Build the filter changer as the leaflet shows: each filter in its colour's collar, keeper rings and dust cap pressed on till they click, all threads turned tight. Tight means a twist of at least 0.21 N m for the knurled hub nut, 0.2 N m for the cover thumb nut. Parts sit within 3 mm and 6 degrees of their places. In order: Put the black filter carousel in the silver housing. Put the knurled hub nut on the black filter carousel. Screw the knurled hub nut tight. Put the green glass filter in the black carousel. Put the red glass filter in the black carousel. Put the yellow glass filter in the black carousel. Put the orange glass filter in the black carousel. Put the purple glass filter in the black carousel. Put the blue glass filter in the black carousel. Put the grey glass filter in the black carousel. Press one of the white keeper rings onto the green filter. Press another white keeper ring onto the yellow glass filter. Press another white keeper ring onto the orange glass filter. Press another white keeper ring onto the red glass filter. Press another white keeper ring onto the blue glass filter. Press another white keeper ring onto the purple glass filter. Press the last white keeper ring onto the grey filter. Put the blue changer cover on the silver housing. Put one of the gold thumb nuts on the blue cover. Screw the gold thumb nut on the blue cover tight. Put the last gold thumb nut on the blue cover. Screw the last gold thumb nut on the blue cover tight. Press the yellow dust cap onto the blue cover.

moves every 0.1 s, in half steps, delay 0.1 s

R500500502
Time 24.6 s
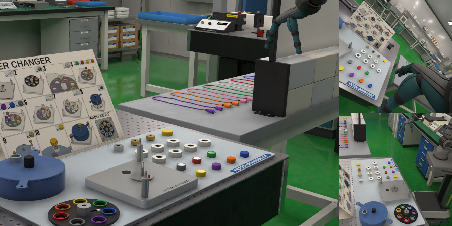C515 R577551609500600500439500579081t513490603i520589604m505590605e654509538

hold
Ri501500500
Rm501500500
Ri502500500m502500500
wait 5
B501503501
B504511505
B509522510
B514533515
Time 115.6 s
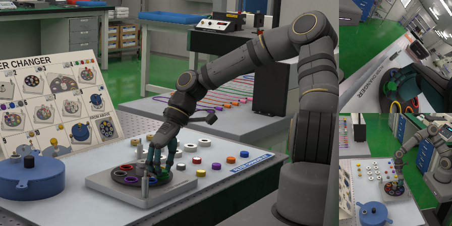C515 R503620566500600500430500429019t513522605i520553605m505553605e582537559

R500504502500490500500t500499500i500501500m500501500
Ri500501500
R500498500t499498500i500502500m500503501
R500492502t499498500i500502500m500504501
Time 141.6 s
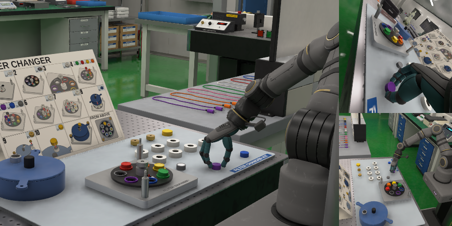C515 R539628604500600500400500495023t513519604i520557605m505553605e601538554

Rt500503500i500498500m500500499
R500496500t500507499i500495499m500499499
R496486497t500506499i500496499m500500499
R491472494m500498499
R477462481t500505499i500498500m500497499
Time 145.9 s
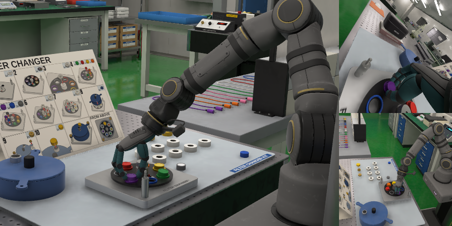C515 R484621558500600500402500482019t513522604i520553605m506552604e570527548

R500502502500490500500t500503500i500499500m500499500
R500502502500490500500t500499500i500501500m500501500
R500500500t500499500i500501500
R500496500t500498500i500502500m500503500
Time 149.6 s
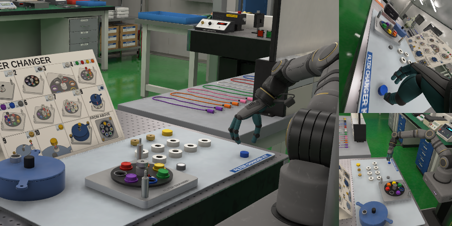C515 R561620631500600500401500485033t513516604i520561605m506562605e601552564

hold
R498498500
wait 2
R498516500
R498532500502500502500
R498544500
R498540500t500503500i500498500m500497500
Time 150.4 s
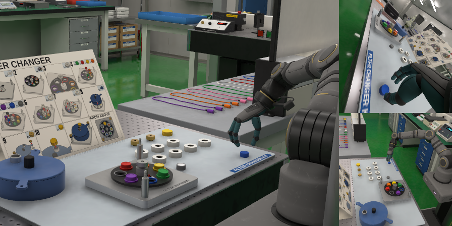C515 R561624631500600500401500485033t513516604i520561605m506562605e601554565

R498530500t500505500i500496500m500495500
R498520500m500495500
R500510500t500504500i500496500m500495500
Rt499504500i500496500m500495500
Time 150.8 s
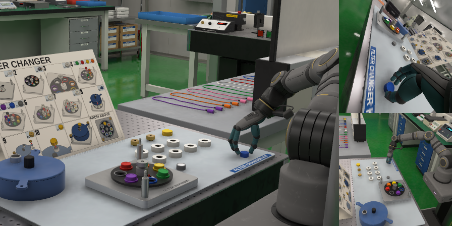C515 R561628631499600500401499485024t513520604i520558605m506556605e602556565

Rt499499500i500496500m500495500
Ri499496500m500499500
Rt500498500i499496500
Ri500496500
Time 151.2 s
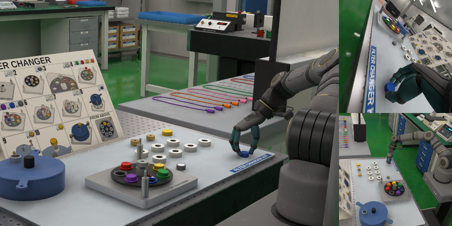C515 R561628631499600501401499485022t512519604i520554605m506554606e602556565

Rt501504499i500500499m500497499
Rt501508499i500499500m500496499
Rt501507499i499500500
R496490497t500506499i499498500
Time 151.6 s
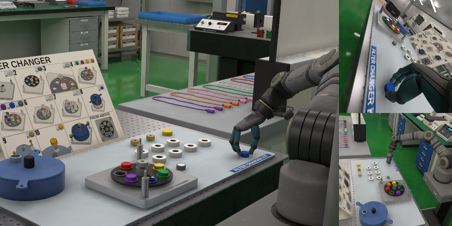C515 R561628631499600501401499485020t513521604i520554605m506553605e602556565

R493478495t500506499i499497499m499496499e505490493
R483468483t500507499
R469464468t500508498i500496498m500495498
R451462446500502500500i500496499
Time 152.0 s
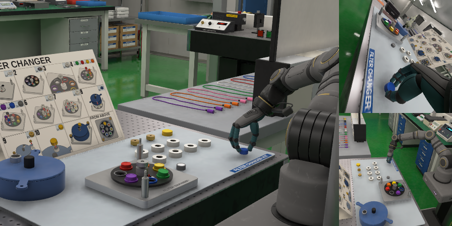C515 R559624629499600501401500485019t513521604i520553605m505552605e603553563

R431458424
R419456410t500509498m500495498
R411456400498502500500t500510498i499496499
R409460400t500512498i499495499m499494498
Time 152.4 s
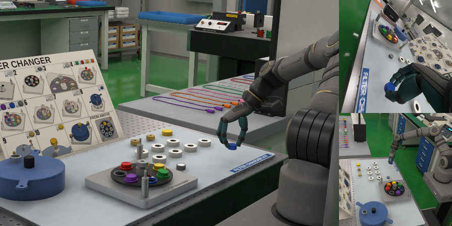C515 R546617615500600501401500487019t513521604i520553605m506552605e602540555

R409462400498502500500
R409462400
R409464400
R409466398498502500500
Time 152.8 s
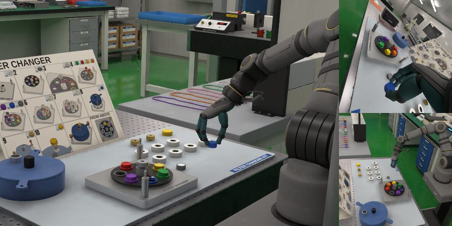C515 R531610598500600501401500488018t512522605i520553605m505552605e597529546

R409468398
R409472398e464462453
R407478397e463468458
R407490397e462474466
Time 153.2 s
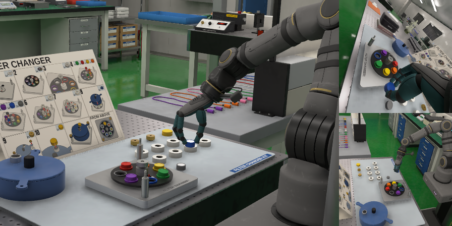C515 R515605580501600500401501489018t512522605i520553605m505552605e590522538

R407500397500502500500e456478473
R414520405t500509497m500495498e456488488
R424538417t500510497m500494498
R443554436500502502500t500511497i499495498
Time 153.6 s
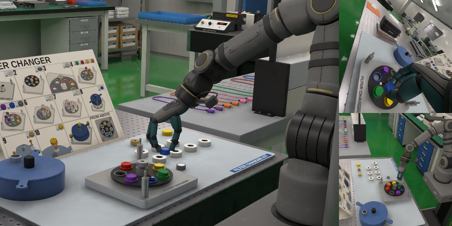C515 R500607563501600501401501490018t512521604i520553605m505552605e582519535

R463556458
R481552480
R493542493
R496528497
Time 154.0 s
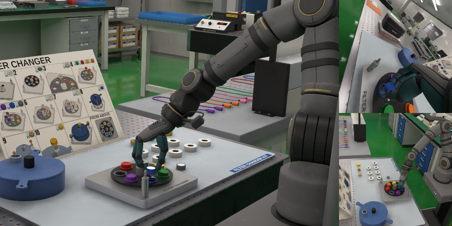C515 R495617558501600500400501490018t512521604i520553605m505552606e578522540

Rt500508498i500497499m500496498
R500504500
hold
hold
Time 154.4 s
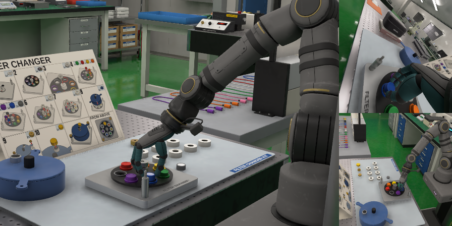C515 R495618558500600500400500490019t512521604i520553605m505552605e578522542

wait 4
R501500504
R501502504
R501506504
R500508502
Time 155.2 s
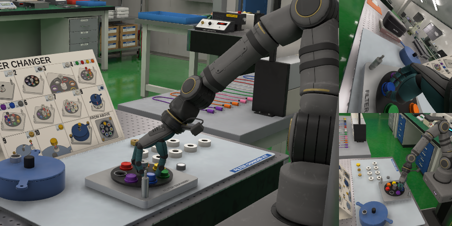C515 R495619558500600500400500490019t512521604i520553605m505552605e578523542

R500508502
R500508502
Rt501510498i499496499m500496499
Rt501511498m500495499
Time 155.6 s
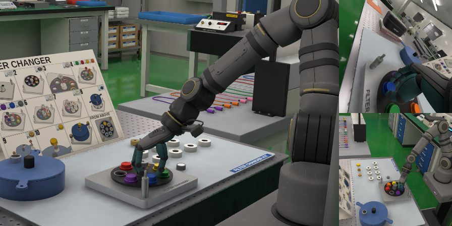C515 R495620558500600500400500490018t512521604i520552605m505552605e578523543

Rt501512497
hold
Ri499495499m500495498
R500502502t500509498i499496499m500496498
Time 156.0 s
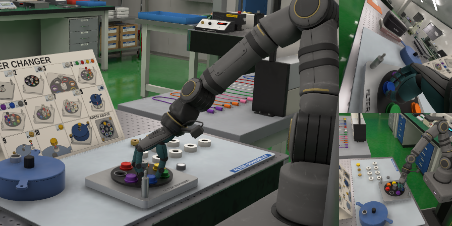C515 R495620558500600500400500490018t513521604i520553605m505551605e578523543

R500502502500494500500t500503500i500499500m500499500
R500502502500490500500t500499500i500501500m500501500
Rt500499500
R500500502t500498500i500502500m500502500
R498496502t500498500i500503500m500503500
